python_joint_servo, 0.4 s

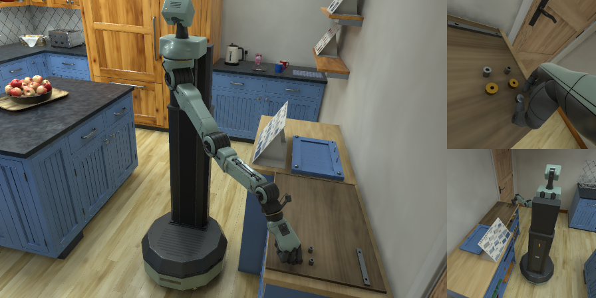R joints -46 55 34 0 -53 7, 628 610 18, -5 5 -100, 76 65 -1, 18, tips 22 31 129, 23 82 130, 8 53 89, -13 48 80. Torso joints 634. Base. Camera 1485 499 912, -86 -16 -48, -21 98 6
arm.servo_j([-0.811, 0.960, 0.601, -0.005, -0.918, 0.127])
arm.gripper.move(0.018)
arm.move_thumb(0.022, 0.031, 0.129)
arm.move_index(0.023, 0.082, 0.130)
arm.move_middle(0.008, 0.053, 0.089)
arm.move_ring(-0.013, 0.048, 0.080)
torso.move(0.634)
base.move(0.000, 0.000, 0.000)

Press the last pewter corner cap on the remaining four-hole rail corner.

arm.servo_j([-0.812, 0.966, 0.557, -0.007, -0.875, 0.129])
arm.move_thumb(0.022, 0.030, 0.129)
arm.move_ring(-0.013, 0.049, 0.079)
